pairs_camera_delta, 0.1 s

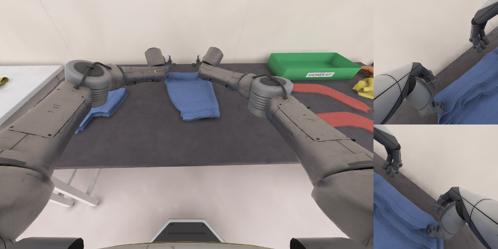R 81 -334 874, -5 36 93, -13 -93 35, 40, tips 14 23 134, 25 79 136, 6 79 136, -11 79 131. L -113 -332 874, 4 36 93, -10 93 -36, 40, tips 14 -22 134, 25 -78 135, 6 -79 135, -11 -79 131. Base. Head 0 49. Camera 482, 0 -66 -75

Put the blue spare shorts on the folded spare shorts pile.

R: position x=+1 y=-7 z=-2 rotation rx=+0.5 ry=-0.1 rz=+0.1 grip=-1 thumb thumb_x=+0 thumb_y=+1 thumb_z=+0 index index_x=+0 index_y=+0 index_z=+0 middle middle_x=+0 middle_y=+1 middle_z=+0 ring ring_x=+0 ring_y=+0 ring_z=+0 | L: position x=-1 y=-6 z=-2 rotation rx=+0.9 ry=+0.0 rz=+0.0 grip=-1 thumb thumb_x=+0 thumb_y=+0 thumb_z=+0 index index_x=+0 index_y=+0 index_z=+0 middle middle_x=+0 middle_y=+1 middle_z=+0 | base forward=+0 left=+0 turn_left=+0.0
